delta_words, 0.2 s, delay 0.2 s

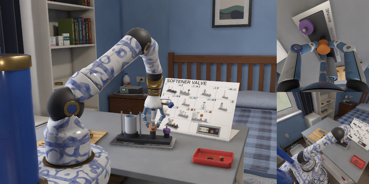R 61 418 1341, -4 100 2, -90 -3 -44, 31, tips 0 -22 146, 21 13 146, -21 12 146. Base. Camera 510, 0 19 98, 100 2 0

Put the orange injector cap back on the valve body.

R down 1 near 1 tipnear 2 cw 54 tipleft 1 close 15t500516493i480488490m521487489
